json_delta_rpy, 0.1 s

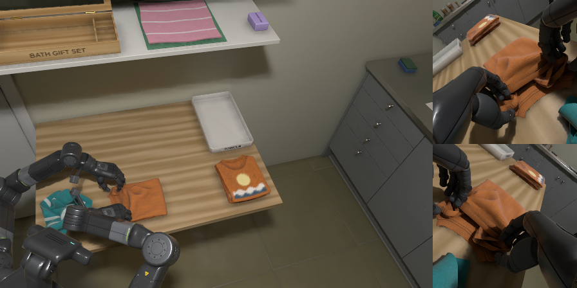R 480 93 38, 16 7 -98, 86 -49 11, 23, tips 14 28 125, 21 66 125, 4 66 125, -13 66 121, -27 69 109. L 566 196 37, -4 -17 -98, -64 76 -10, 24, tips 15 -28 124, 21 -66 125, 4 -66 125, -12 -67 122, -28 -69 109. Base. Camera 113 -450 1244, 57 28 -77, 53 -84 9

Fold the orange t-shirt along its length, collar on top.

{"right": {"position": {"x": -1.2, "y": 0.4, "z": 2.6}, "rotation": {"roll": 0.6, "pitch": 0.7, "yaw": 0.0}, "grip": 0.27, "thumb": {"thumb_x": 0.9, "thumb_y": -1.0, "thumb_z": 0.0}, "middle": {"middle_x": 0.0, "middle_y": 1.1, "middle_z": 0.0}}, "left": {"position": {"x": -0.9, "y": 0.6, "z": 2.8}, "rotation": {"roll": 0.6, "pitch": 0.7, "yaw": 0.0}, "grip": 0.28, "middle": {"middle_x": 0.0, "middle_y": -1.6, "middle_z": 0.0}}}
